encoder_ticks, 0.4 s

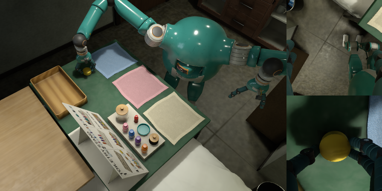R joints 96 134 -97 107 -71 63 30, 283 -606 32, 0 0 -100, -76 65 0, 45, tips 0 -31 145, 12 31 146, -12 30 147. L joints 142 108 -80 133 -57 102 -32, 331 301 223, 0 0 -100, 0 -100 0, 126, tips 0 75 145, 12 -74 147, -12 -74 147. Torso joints 355. Base. Camera 1060 -30 1057, -57 -14 -81, -31 95 5
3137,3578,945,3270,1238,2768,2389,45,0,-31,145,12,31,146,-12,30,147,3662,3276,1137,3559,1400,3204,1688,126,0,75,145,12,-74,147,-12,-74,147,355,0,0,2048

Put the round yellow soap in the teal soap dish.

3152,3607,1020,3282,1252,2854,2408,30,0,-20,142,12,23,145,-12,22,145,3664,3276,1139,3558,1401,3207,1689,126,0,75,145,12,-74,147,-12,-74,147,354,0,0,2048
